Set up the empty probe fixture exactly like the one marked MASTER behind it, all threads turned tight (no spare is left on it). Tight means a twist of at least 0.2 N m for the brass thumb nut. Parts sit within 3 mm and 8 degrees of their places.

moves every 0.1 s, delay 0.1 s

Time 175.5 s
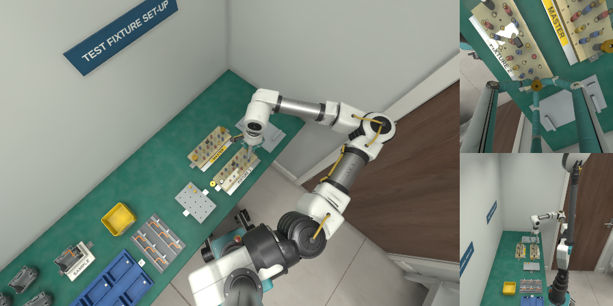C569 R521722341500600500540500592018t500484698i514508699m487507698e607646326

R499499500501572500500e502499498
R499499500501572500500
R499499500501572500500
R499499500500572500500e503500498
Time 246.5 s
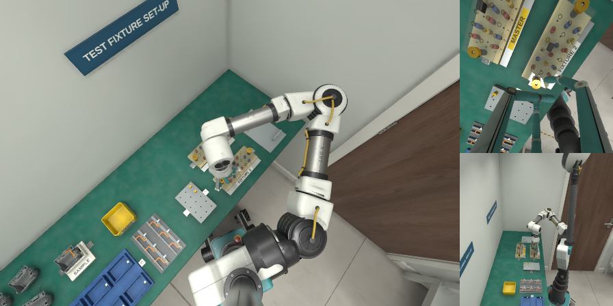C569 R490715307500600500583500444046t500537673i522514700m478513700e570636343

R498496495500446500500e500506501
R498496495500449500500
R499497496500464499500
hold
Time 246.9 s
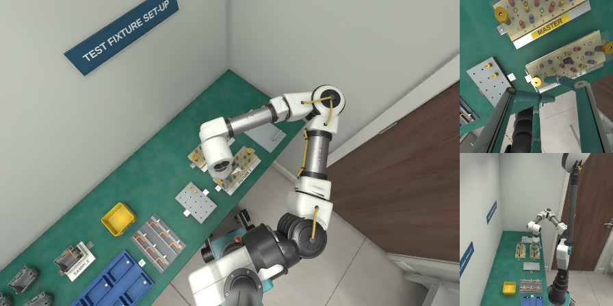C569 R490714306500600500600500498046t500537673i522514700m478513700e569637344

hold
R499499499500498500500
R499499499
hold
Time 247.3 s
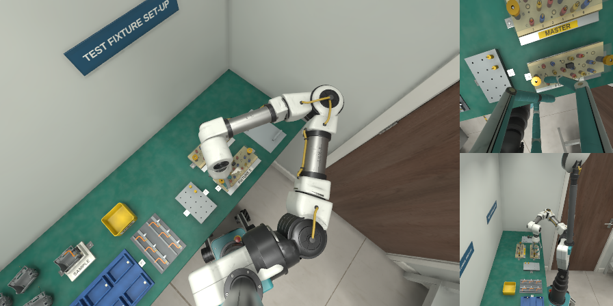C569 R490714306500600500600500504046t500537673i522514700m478513700e569638344

hold
R500498498500501500500t500451525i495496500m505497500
R500498497500498501500i497498500m503499500
R500501498500482500500t500456518
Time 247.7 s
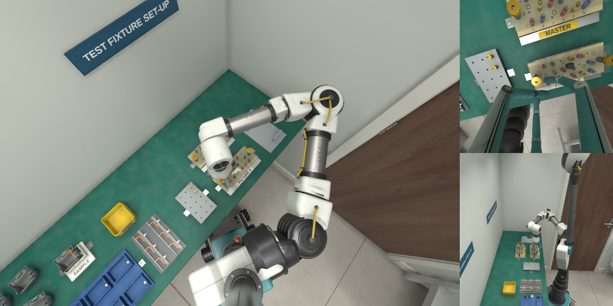C569 R490714306500600500600500504019t500497695i519511700m481511700e569638344

R499504499500463500500t500480505
R499505499500448500500t500490502m499500500e502510501
R499505499500443500500t500496500e503509501
R500504498501441500500e503509501
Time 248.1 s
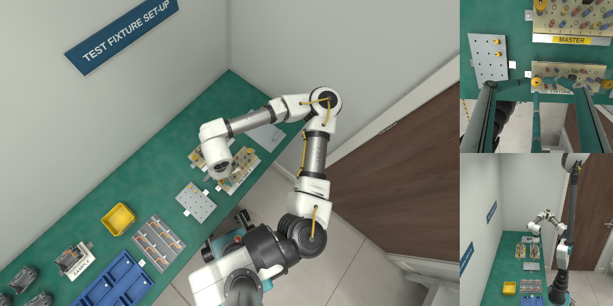C569 R490715305500600500586500551032t500478700i519511700m480511700e569640344

R500504498501441500500e503510501
R500504499500441500500e502510500
R499504499500441500500e505509501
R499504499500442500500e503508500
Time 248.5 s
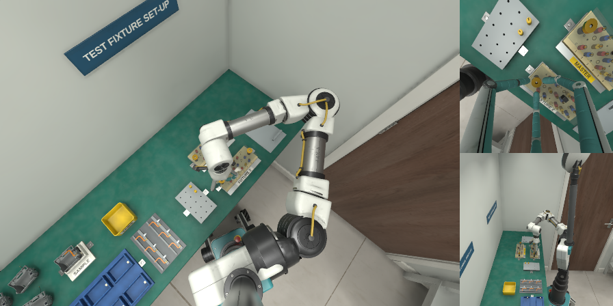C569 R490717306500600500526500597032t500477699i519511700m480511700e569643345

R499503499500441500500
R499503498500441500500
R500503498500441500500
R500504499500441500500
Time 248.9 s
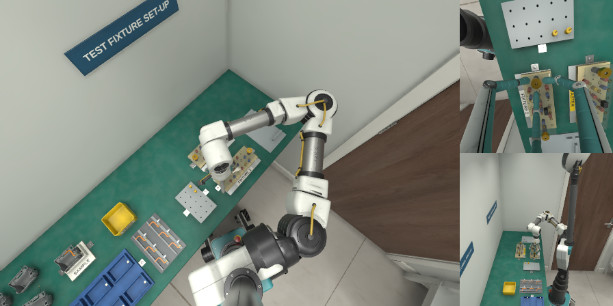C569 R490719306500600500467500594032t500477699i519511700m480511700e568646345

R500503499500442500500e504507500
R500504498500441500500
R499504498500441500500
R499505499500441500500e505508500
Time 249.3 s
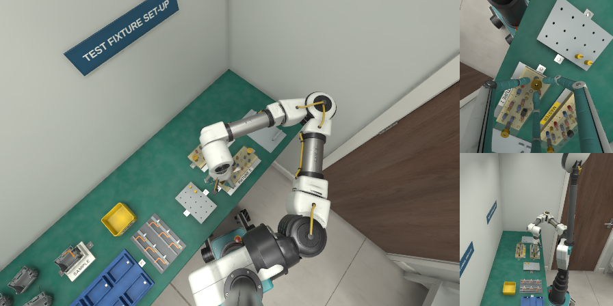C569 R490720305500600500415500552032t500477699i519511700m480511700e569648345

R499505499500445500500e503504499
R499503499501461500500e503502499
R500501498501479500500
R500500499
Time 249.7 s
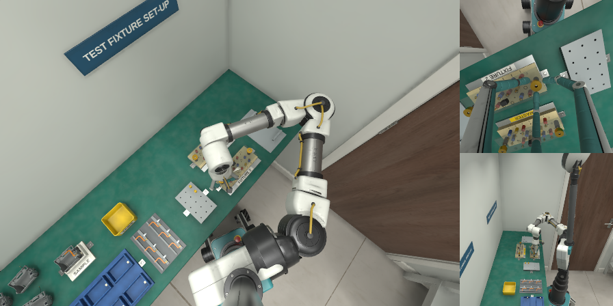C569 R490722306500600500400500504032t500477699i519511700m480511700e568650346

R500499499500498500500
hold
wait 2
Rt500505500i495497500m505497500
hold
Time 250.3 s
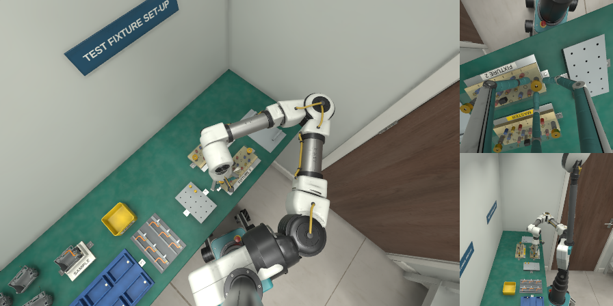C569 R490722306500600500400500502032t500477699i519511700m480511700e568650346

Rt500505500i495497500m505497500
Rt500502499i496497498m503498498
Rt500507497i489494495m509495496
Rt500511496i484491493m514492494
R499499498500512500500t500512496i483490493m516491494
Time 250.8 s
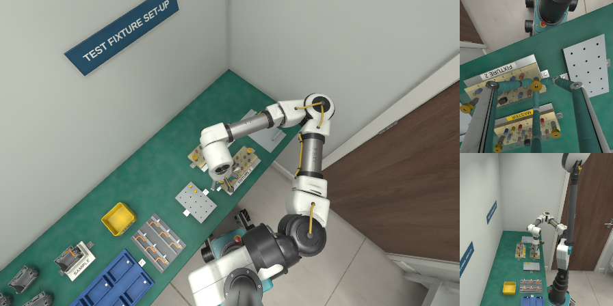C569 R490722306500600500400500503020t500484698i514509699m486508699e568650346

R499499499500533500500t500514496i480488492m519489493
R499499499500553500500
R500499499500565500500t500514495m517488493e505498499
R500499498500568500500i481489492
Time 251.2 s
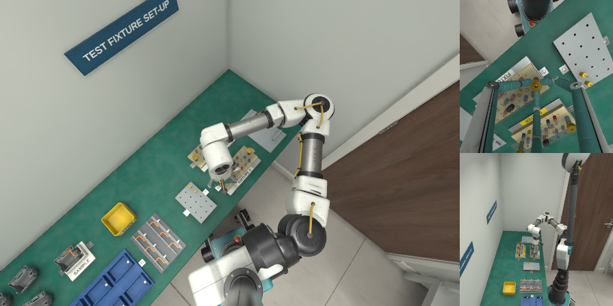C569 R490722306500600500413500549019t500484698i514508699m487509699e568650346

R499499498500569500500t500513496i481490493m515489494
R499499498500569500500e503496499
R499499499500570500500i481489493m516488493
R499499499500570500500
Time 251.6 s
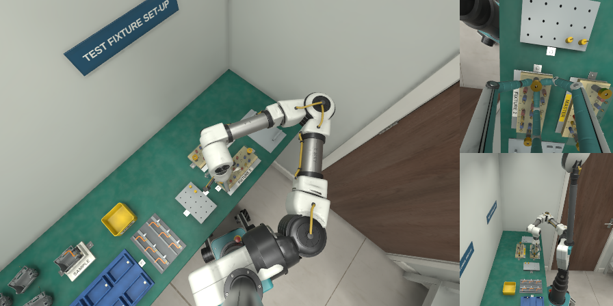C569 R490722306500600500475500597019t500484698i514508699m487509699e568648345

R499499498500569500500e504496499
R499499498500569500500i483489493m516488493
R499499498500569500500
R499499498500569500500e505497499
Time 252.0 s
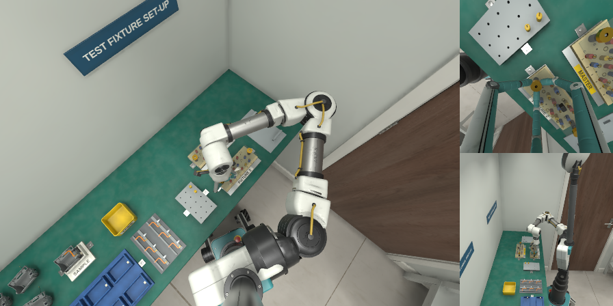C569 R490722306500600500552500585019t500484698i514508699m486508699e568647345

R499499498500569500500t500514495i481488492m517487492
R499499498500569500500t500516494i478487490m520485491e504494498
R499499498500570500500t500518494i476485489m522484490
R499499499500570500500i475485488m523483489
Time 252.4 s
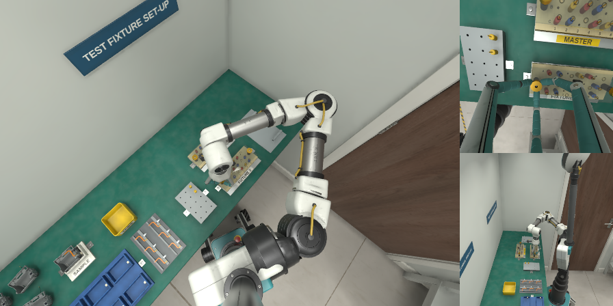C569 R490722306500600500598500522019t500484698i514508699m487508699e568645345

R499499499500570500500t500515495i479487491m519485491e503496498
R499499499500569500500t500517494i476485489m521484490
R499499499500569500500t500518493m522483489
R499499499500569500500e503497498
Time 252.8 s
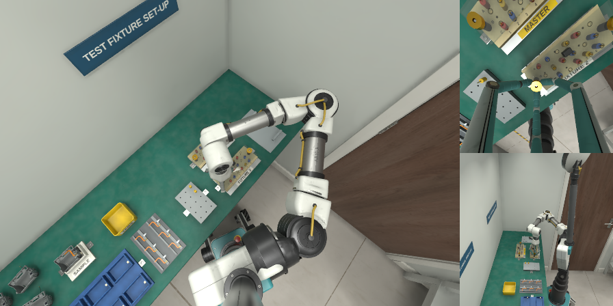C569 R490722306500600500583500445019t500484698i513508699m487508699e568643345

R499499499500569500500
R499499499500569499500t500516495i478486491m520485491
R499499499500569500500t500514496i480487492m518486492e504495498
R499499499500570500500i481488492m516486493
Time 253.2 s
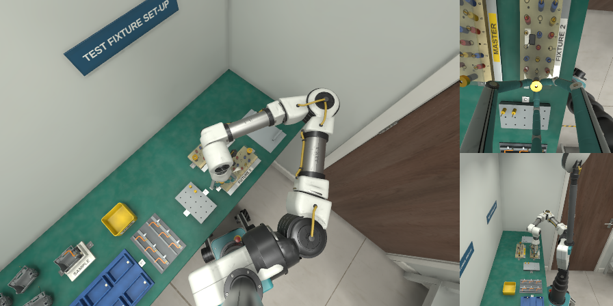C569 R490722305500600499518499402019t500484698i514508699m487508699e568642345

R499499499501570500500t500514496
R499499499500570499500t500516495i478487491m518485492e501494498
R499499499500569499500t500518494i476486489m521484490
R499499499500557500500t500520493i474484488m523483489
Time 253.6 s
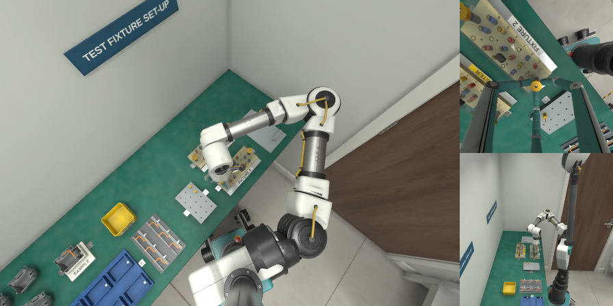C569 R490722306500600500442500419019t500484698i514508699m487508699e568639344

R500499499500536500500t500519493m522483489
Rt500513496i483490493m514487494
Rm513487494
hold
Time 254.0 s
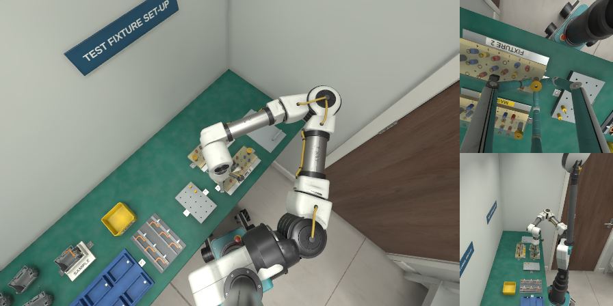C569 R490722306500600500419500441019t500484698i514508699m486508699e568639344

Ri483489493
Rt500510497i487492495m511491495
R500499499500496500500t500503499i496497499m504497499
R500498499500490500500t500499500i501500500m499500500
R499498499501478500500t500499500i501500500m499500500
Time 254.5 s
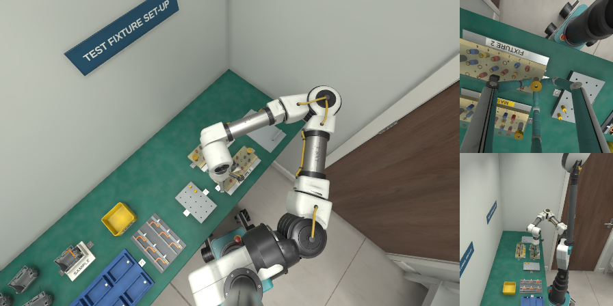C569 R490722306500600500421500439021t500483698i514509699m486508699e569639344

R499498499501464500500t500498500i501500500m499501500e503502500
R499499499500449500500t500498500i501500500m499501500
R499499499500438500500t500497500i502501500m498502500
R500499498500432500500e504506500
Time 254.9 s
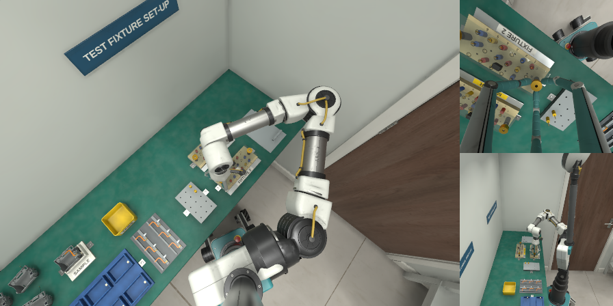C569 R490722306500600500454500411025t500480698i516510700m484509699e568641345

R500499498500430500500i503502500m497502500
R500499498500429500500t500499501
R499499499500429500500t500499501i502501500m498501500e502506500
R499499499500429500500t500499501
